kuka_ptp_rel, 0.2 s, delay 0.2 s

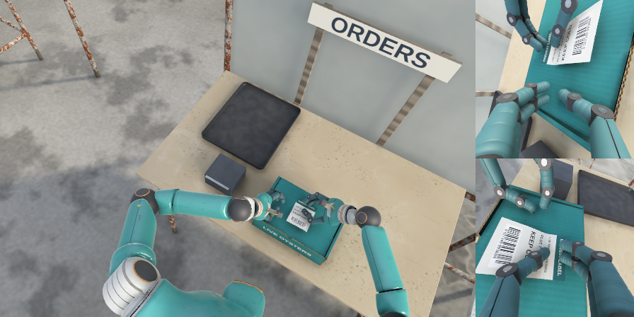R joints 68 36 -49 72 98 -63 17, 561 -4 909, 5 71 -70, 95 19 26, 14, tips 0 -16 146, 12 15 147, -12 15 146. L joints 48 45 -44 121 30 -73 77, 509 87 909, 64 -30 -70, -77 -22 -60, 12, tips 0 14 144, 12 -15 146, -12 -15 147. Torso joints 477. Base. Camera 8 -4 2031, 44 24 -86, 55 -84 5

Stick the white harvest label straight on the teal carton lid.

R: PTP_REL {A1 -0.01, A2 -0.05, A3 0.04, A4 -0.11, A5 -0.05, A6 -0.08, A7 -0.06}
R: GRIP(14.1)
R: SET_thumb({thumb_x 0.0, thumb_y 1.1, thumb_z -0.2})
L: PTP_REL {A1 -0.21, A2 0.06, A3 -0.01, A4 -0.18, A5 -0.06, A6 0.35, A7 -0.11}
L: GRIP(20.4)
L: SET_thumb({thumb_x 0.0, thumb_y 1.3, thumb_z 0.5})
